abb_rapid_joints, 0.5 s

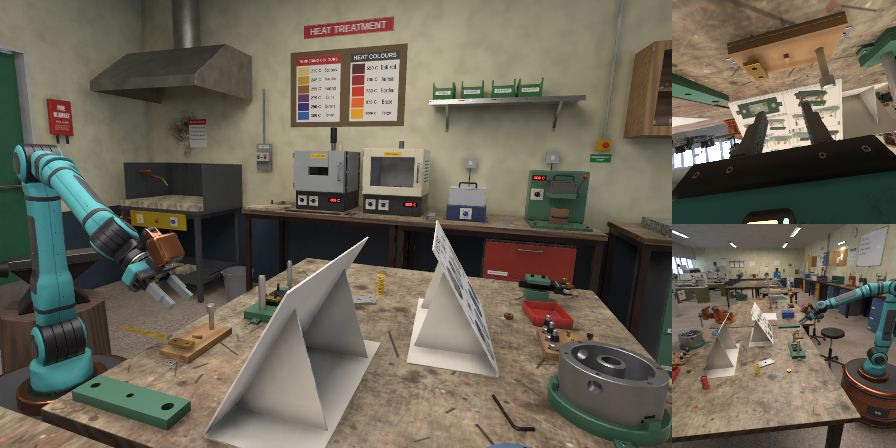R joints 38 -6 118 49 20 -58, 636 -378 117, 77 -28 -57, 33 94 0, 48. Base. Camera 996 -1228 445, 0 99 -17, 100 0 2
MoveAbsJ [38.2,-5.6,118.3,49.1,20.2,-58.4], vmax, fine, tool0;
g_MoveTo 48.1;
Set_base [0.0,0.0,0.0];

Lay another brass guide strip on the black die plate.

MoveAbsJ [41.1,-2.5,119.0,60.2,19.8,-71.8], vmax, fine, tool0;
